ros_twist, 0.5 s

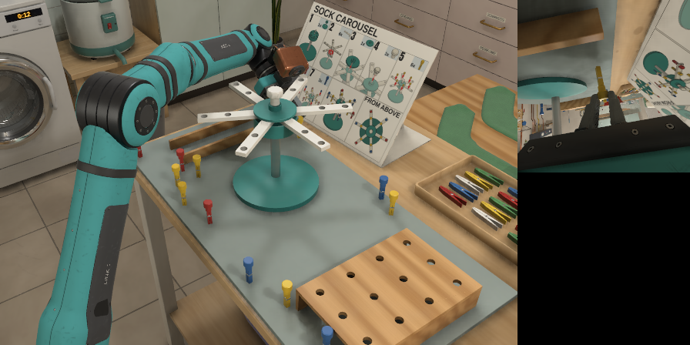R 694 486 88, 31 -76 -57, 93 37 0, 17. Camera 297 -625 807, 20 77 -61, 96 -27 -3

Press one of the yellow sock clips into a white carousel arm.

twist: {linear: {x: -0.066, y: -0.007, z: 0.259}, angular: {x: 0.07, y: 0.02, z: 0.12}}
gripper: {position: 0.000}
